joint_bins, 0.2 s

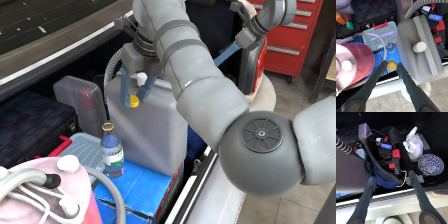R joints 73 69 -103 142 54 -99 -47, 442 -315 452, 60 -19 -78, -32 -95 -2, 102. L joints 70 19 -68 87 -156 106 164, 635 25 506, 31 -13 -94, -67 -73 -12, 30. Camera 440 584 922, 15 -77 -62, -98 -19 0

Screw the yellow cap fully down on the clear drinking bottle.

113 93 125 125 131 88 168 144 128 128 128 128 128 128 128 39
